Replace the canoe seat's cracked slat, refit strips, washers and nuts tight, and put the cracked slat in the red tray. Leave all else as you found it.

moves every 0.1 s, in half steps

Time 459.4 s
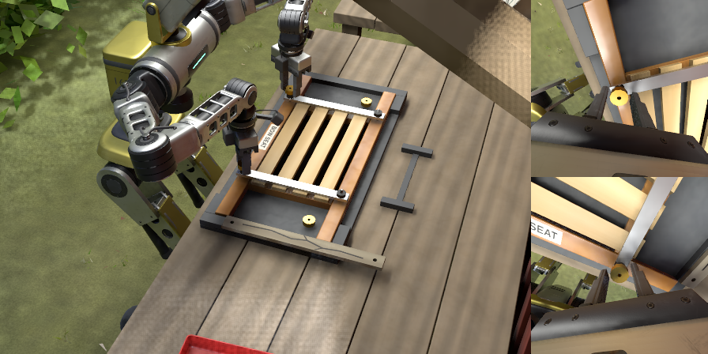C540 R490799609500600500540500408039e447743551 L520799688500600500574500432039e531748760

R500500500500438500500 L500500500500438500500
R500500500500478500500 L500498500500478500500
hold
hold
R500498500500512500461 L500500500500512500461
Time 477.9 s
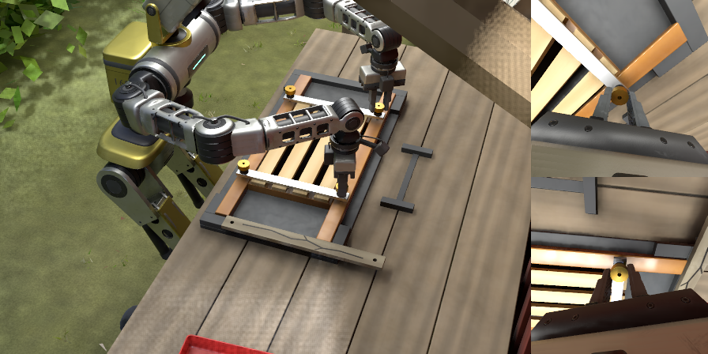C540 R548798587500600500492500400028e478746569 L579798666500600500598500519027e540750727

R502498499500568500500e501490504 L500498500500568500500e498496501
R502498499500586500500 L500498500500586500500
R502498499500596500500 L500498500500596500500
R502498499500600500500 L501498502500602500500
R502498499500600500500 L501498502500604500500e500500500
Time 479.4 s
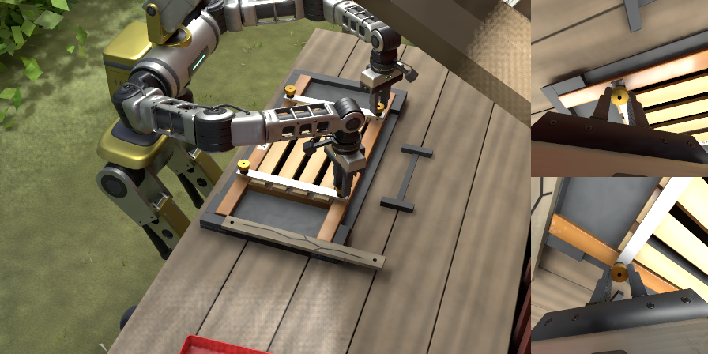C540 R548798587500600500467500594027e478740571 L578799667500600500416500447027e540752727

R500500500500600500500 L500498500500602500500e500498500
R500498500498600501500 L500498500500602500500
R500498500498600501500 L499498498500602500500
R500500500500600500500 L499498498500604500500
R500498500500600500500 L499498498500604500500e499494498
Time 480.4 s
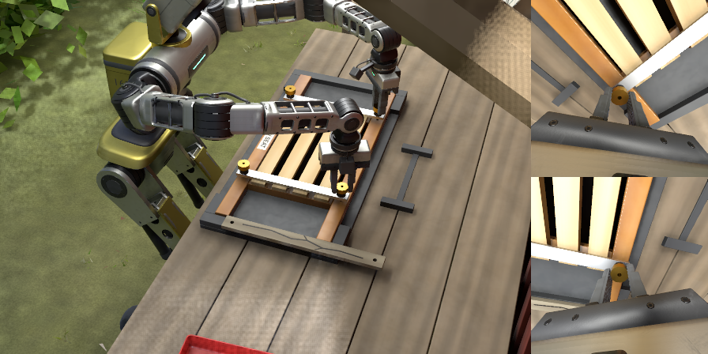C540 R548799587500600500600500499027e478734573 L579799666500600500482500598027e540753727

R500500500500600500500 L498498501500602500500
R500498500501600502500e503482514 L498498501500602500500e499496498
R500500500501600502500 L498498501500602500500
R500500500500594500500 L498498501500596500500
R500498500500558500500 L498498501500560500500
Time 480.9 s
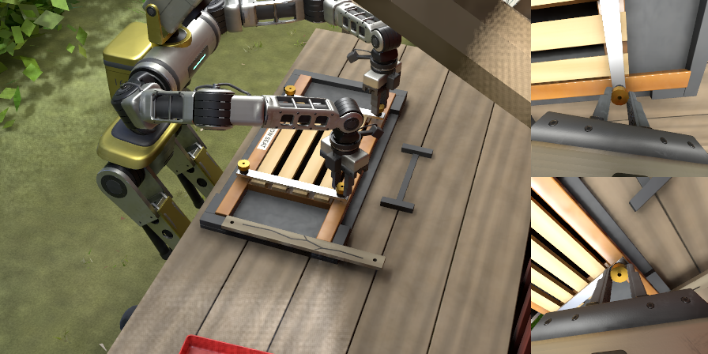C540 R548799587500600500559500419027e478730576 L579799666500600500570500571027e540753727

R500498500501520502500
hold
R500498500500500500500 L498498501500500500500
hold
hold
R500498500500490500512 L498498501500488500512
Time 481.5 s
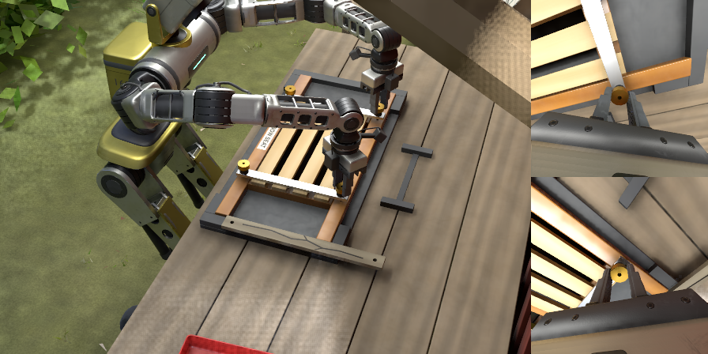C540 R548799587500600500551500414027e478730576 L579799666500600500577500564027e540754727

R500498500500476500500 L498498501500474500500
R500498500500452500500 L500498500500452500500e500492500
R500498500500432500500 L501500502500430500500
R500498500500416500500 L500500500500414500500
R500500500500406500500 L500502500501404502500
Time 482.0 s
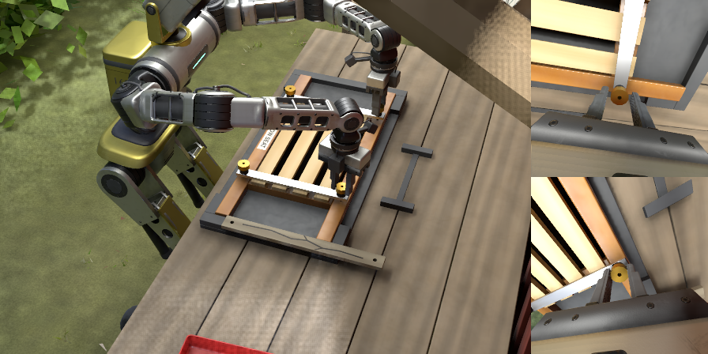C540 R548798587500600500587500450035e478731574 L579798666500600500534500594039e540753727

R500500500500400500500 L500500500500398500500e499494498
R500502500501400502500 L500500500500396500500
R500500500500400500500 L501500502500398500500
R500500500500400500500 L500500500500398500500
R500500500500400500500e500506496 L500500500500398500500
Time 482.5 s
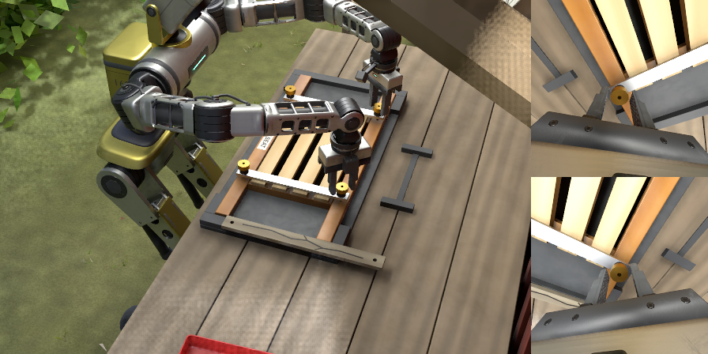C540 R548798587500600500591500542039e478736573 L579798666500600500441501581039e540753727

R500500500500400500500 L500500500500398500500
R498502501500398500500 L500502500501398502500e499496498
R500502500500398500500 L500502500501398502500
R500498500500400500500 L500498500500398500500
R500498500500400500500 L498500501500398500500e499494503
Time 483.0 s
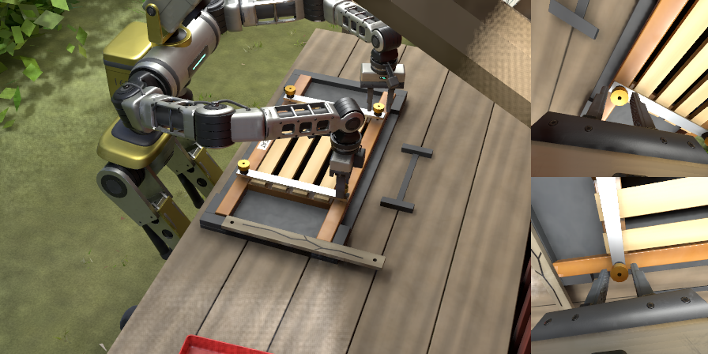C540 R548798587500600500518500598039e478738571 L579798666500600500400500497039e540752727

R500500500500400500500 L500500500500396500500
R500500500500400500500 L500498500500396500500
R500500500500400500500e499504498 L500500500500398500500
R500502500500400500500 L501500502500398500500
R500500500500400500500 L500500500500398500500e500496500
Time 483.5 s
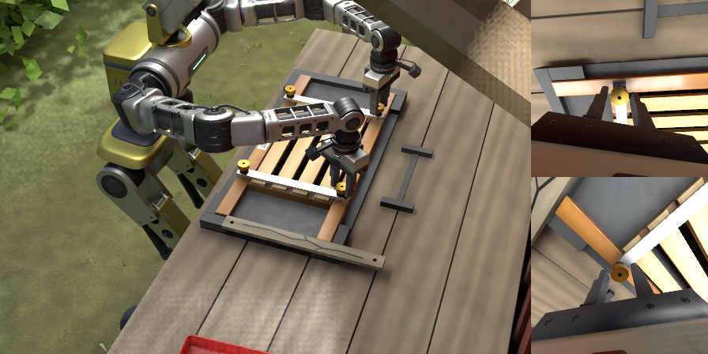C540 R548798587500600500430500571039e478741570 L579798666500600500447500415039e540752727

R500500500500400500500 L500500500500398500500
R500500500500400500500 L500500500500398500500
R500500500501400502500 L500500500500398500500e498494501
R500500500501400502500 L500500500500398500500
R500500500500400500500 L500498500500398500500
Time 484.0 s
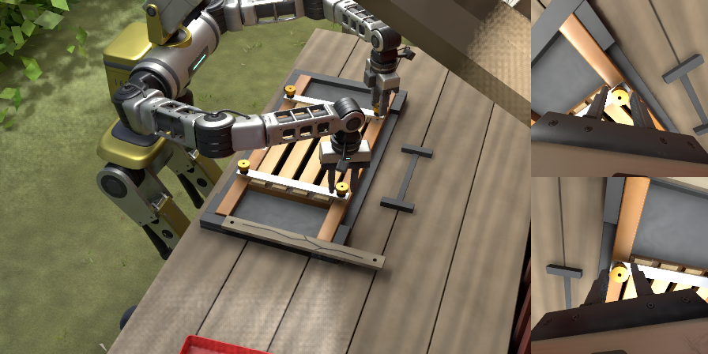C540 R548798587499600500401499484039e478743570 L579798666500600500541500409039e540751727

R500500500500400500500e499502498 L500500500498398501500
R500500500500400500500 L500500500500398500500
R500500500500398500500 L500502500500398500500
R500502500500398500500 L499502498500398500500e498492501
R500500500500400500500 L500500500500396500500
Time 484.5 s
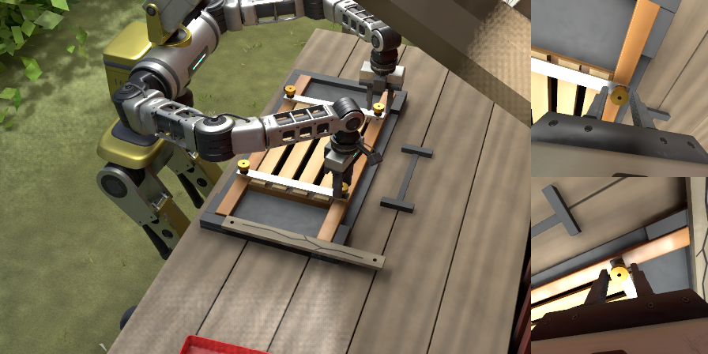C540 R548799587500600500457500410039e478745569 L579799666500600500598500482039e540750727

R500500500500408500500 L500498500500404500500
R500500500500442500500 L500498500500442500500
R500500500 L500500500500480500500
hold
hold
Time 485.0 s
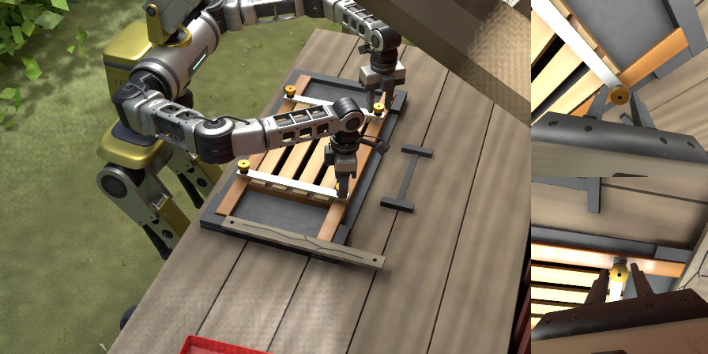C540 R548798587500600500500500400039e478746569 L579798666500600500596500528039e540750727

R500500500500510500461 L501500502500512500461
R500500500500524500500 L501500502500526500500
R500500500500548500500e501492502 L500500500500548500500
R500500500500568500500 L500500500500568500500
R500500500500584500500 L500500500500586500500
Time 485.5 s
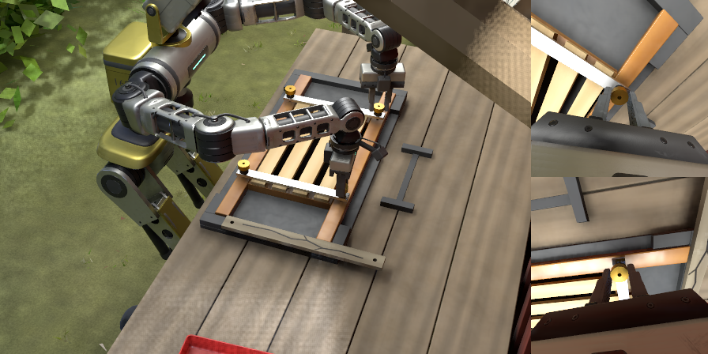C540 R548798587500600500467500406029e478745569 L579798666500600500600500494029e540750727

R500500500500594500500 L500500500500596500500e500500500
R500500500500600500500 L500500500500600500500
R500500500500600500500 L500500500500602500500
R500500500500600500500 L500500500500604500500
R500500500500602500500e499488503 L500500500500604500500e497498499
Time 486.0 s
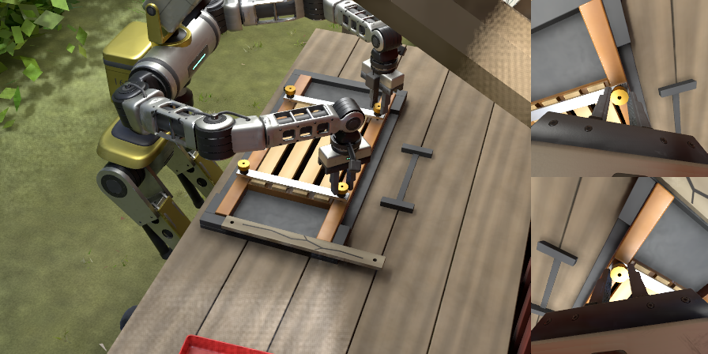C540 R548799587500600500405500470029e478744569 L579798666500600500553500415029e540751727

R500500500500602500500 L500500500500602500500
R500500500500600500500 L500500500500602500500
R500500500500600500500 L500500500500602500500
R500500500500600500500 L500500500500602500500e499500503
R500500500500600500500 L500500500500602500500
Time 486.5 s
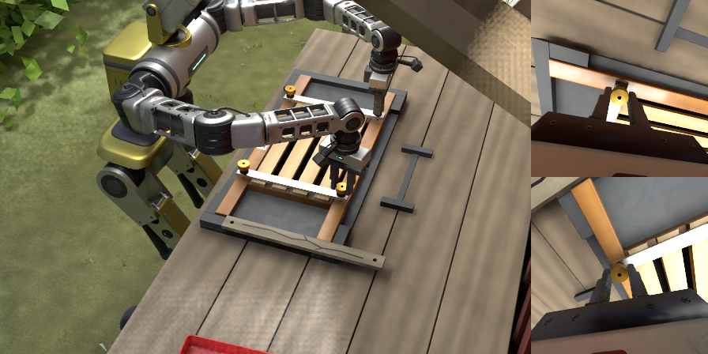C540 R548799587500600500421500561029e478742570 L579798666500600500459500409029e540752727

R500500500500600500500 L500500500500604500500
R500500500500602500500e500486504 L500500500500604500500e501500502
R500500500500602500500 L500500500500602500500
R500500500500600500500 L500500500500602500500
R500500500500600500500 L500500500500602500500
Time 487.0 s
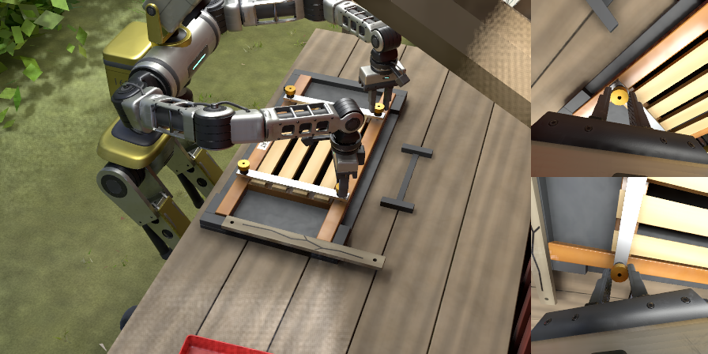C540 R548799587500600500505500600029e478739571 L579798666500600500401500483029e540752727

R500500500500600500500 L500500500500602500500e500498500
R500500500500600500500 L500500500500602500500
R500500500500600500500 L500500500500604500500
R500500500500602500500e501484508 L500500500500604500500
R500500500500602500500 L500500500500602500500
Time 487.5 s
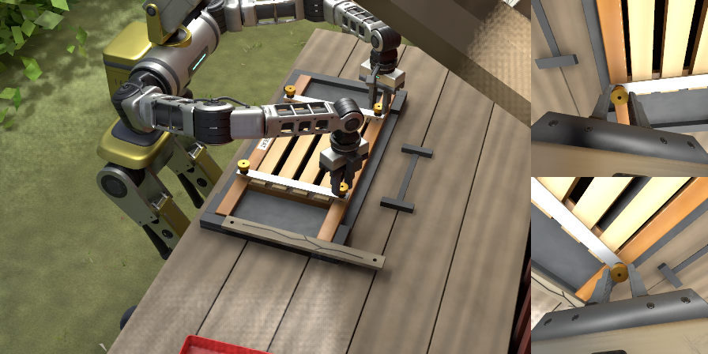C540 R548799587500600500585500553029e478736572 L579799666500600500431500572029e540753727

R500500500500600500500 L500500500500602500500e500496500
R500500500500600500500 L500500500500602500500
R500500500500600500500 L500500500500602500500
R500500500500600500500 L500500500500602500500
R500500500500600500500 L500500500500602500500e500498500
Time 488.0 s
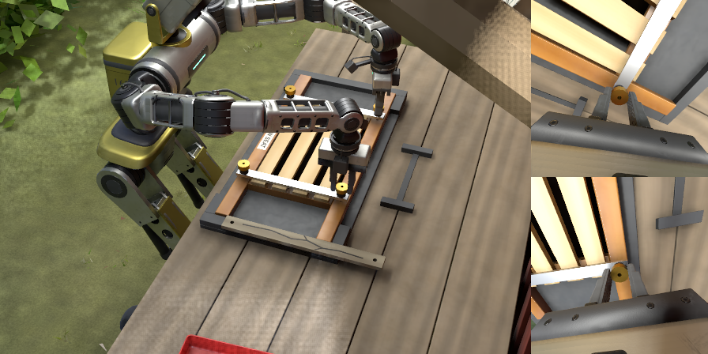C540 R548799587500600500592500461029e478733574 L579799666500600500521500598029e540753727

R500500500500602500500 L500500500500604500500
R500500500500594500500 L500500500500596500500
R500500500500558500500 L500500500500560500500
hold
hold
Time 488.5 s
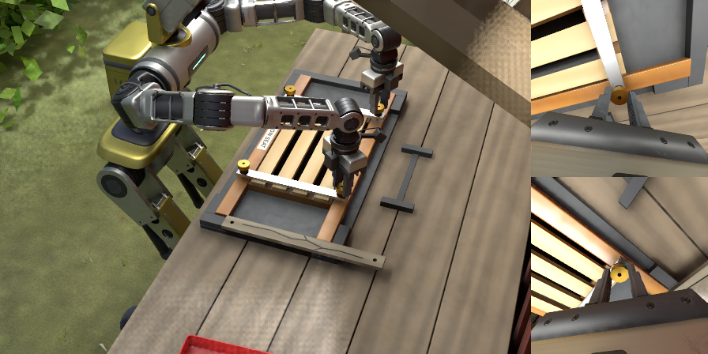C540 R548799587500600500551500414029e478731575 L579799666500600500576500565029e541754727

R500500500500500500500
R500500500500498500510 L500500500500498500510
R500500500500490500500 L500500500500488500500
R500500500500476500500 L500500500500476500500
R500500500500454500500 L500500500500454500500e500496500
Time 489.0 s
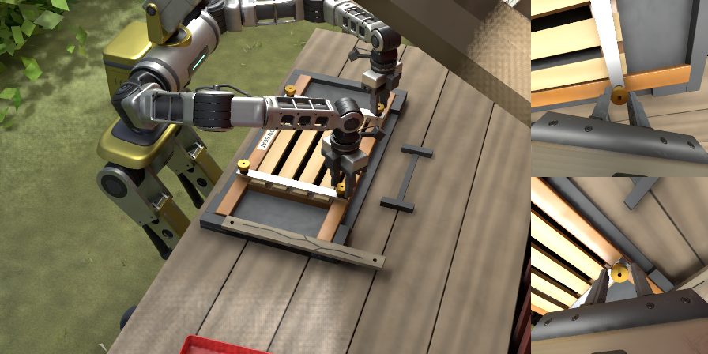C540 R548799587500600500562500421039e478731575 L579799666500600500567500574030e541754727

R500500500500432500500 L500500500500432500500
R500500500500416500500 L500500500500414500500
R499500498500406500500 L500500500500402500500e500496500
R500500500500400500500 L500500500500398500500
R500500500500400500500 L500500500500398500500
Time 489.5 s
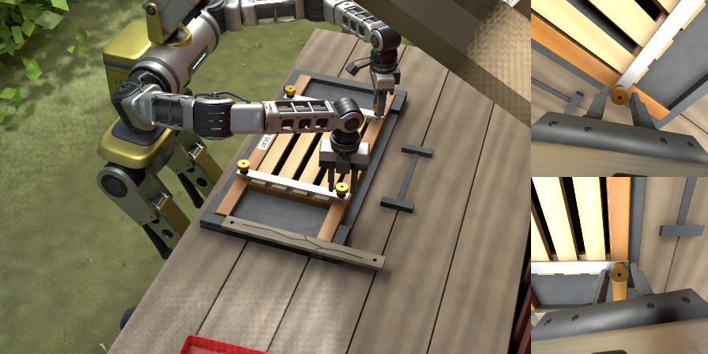C540 R548799587500600500600500495039e478734573 L579799666500600500486500599039e540753727

R500502500500400500500e502508499 L501502502500398500500e500496500
R500500500500400500500 L500500500500398500500
R500498500500400500500 L500498500500398500500
R500500500500398500500 L500500500500398500500
R500502500500398500500 L500500500500398500500e500498500
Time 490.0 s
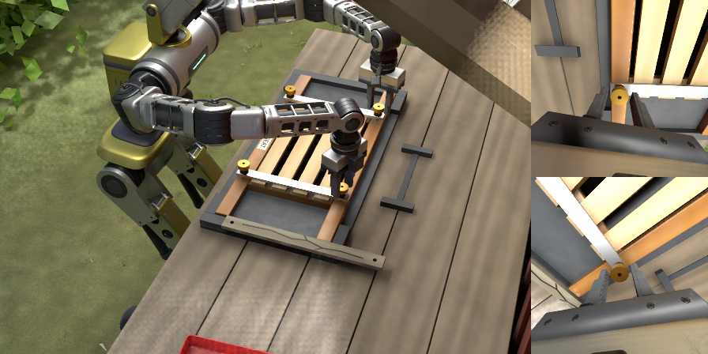C540 R548799587500600500561500579039e478737572 L579799666501600500410501544039e540753727

R500500500500400500500 L500500500501398502500
R500500500500400500500 L500500500500398500500e498492501
R500502500500400500500 L500502500500398500500
R500500500500400500500 L500500500500398500500
R500498500500400500500 L500498500500398500500
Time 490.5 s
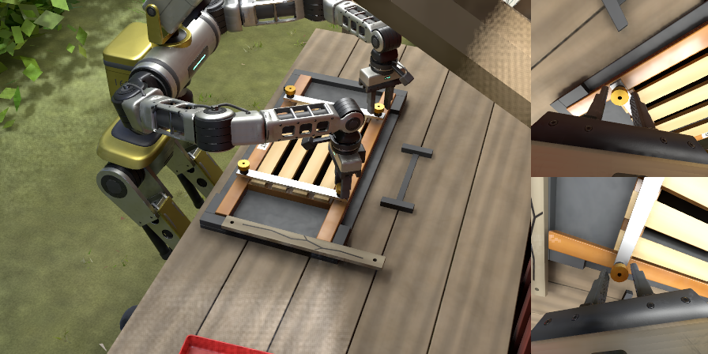C540 R548799587500600500471500596039e478740571 L579799666500600500413500451039e540752727

R500500500500398500500e499502498 L500500500500398500500
R500500500500398500500 L500500500500396500500
R500500500500400500500 L500500500500396500500e497492503
R500500500500400500500 L500500500500398500500
R500500500502400499500 L500500500500398500500
